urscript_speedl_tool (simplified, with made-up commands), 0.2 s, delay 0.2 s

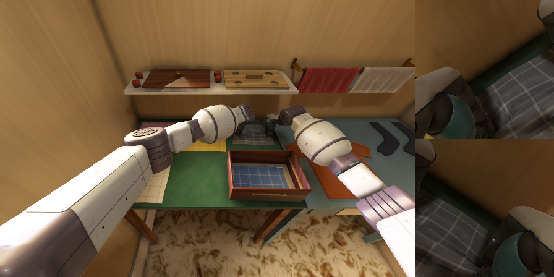R 363 660 697, 0 100 1, 0 -1 100, 0, tips 19 46 154, 26 64 155, 6 63 154. L 183 663 702, -1 100 1, 0 1 -100, 0, tips 15 -55 151, 28 -55 152, 5 -65 155. Base. Head 0 46. Camera 683, 0 72 70, 100 0 0

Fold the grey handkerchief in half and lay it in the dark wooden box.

right: speedl(in_tool([0.000, 0.000, 0.000, 0.00, 0.00, 0.00]), a=5)
right: rq_move(106)
right: set_thumb([-0.002, -0.069, -0.006])
right: set_index([0.004, 0.036, -0.010])
right: set_middle([0.004, 0.044, -0.009])
left: speedl(in_tool([0.000, 0.000, 0.000, 0.00, 0.00, 0.00]), a=5)
left: rq_move(106)
left: set_thumb([0.008, 0.071, -0.006])
left: set_index([-0.001, -0.034, -0.003])
left: set_middle([0.003, -0.026, -0.013])
set_base([0.000, 0.000, 0.00])
set_head([0.00, 0.00])
